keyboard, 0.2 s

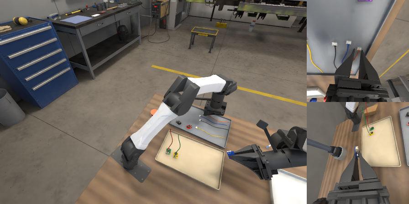R 277 485 229, -87 49 5, 24 34 91, 7. L 303 631 556, 15 99 6, 45 -12 88, 18. Camera 649, 0 70 72, 100 0 0

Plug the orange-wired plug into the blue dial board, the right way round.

R> x7 L> x17
